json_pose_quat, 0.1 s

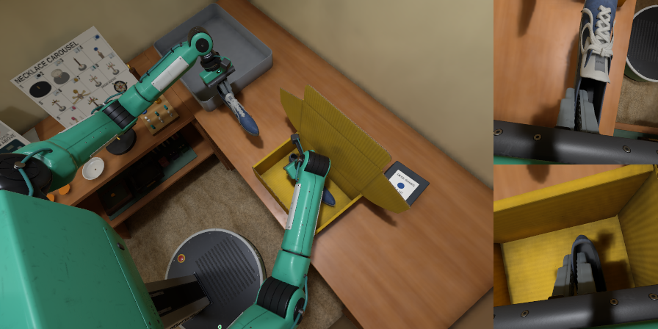R 647 83 856, 1 44 -90, 100 -5 -1, 6. L 611 403 995, 1 -38 -93, -100 -1 -1, 5. Base. Camera 427 -161 1724, 9 38 -92, 79 -59 -16
{"right": {"position": [0.647, 0.083, 0.856], "rotation": [0.160, -0.706, -0.670, -0.163], "gripper": 0.006}, "left": {"position": [0.611, 0.403, 0.995], "rotation": [0.133, 0.696, -0.692, 0.140], "gripper": 0.005}, "base": [0.000, 0.000, 0.000]}

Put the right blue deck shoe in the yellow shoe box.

{"right": {"position": [0.647, 0.082, 0.849], "rotation": [0.157, -0.707, -0.671, -0.162], "gripper": 0.000}, "left": {"position": [0.611, 0.403, 0.996], "rotation": [0.135, 0.695, -0.692, 0.141], "gripper": 0.000}}
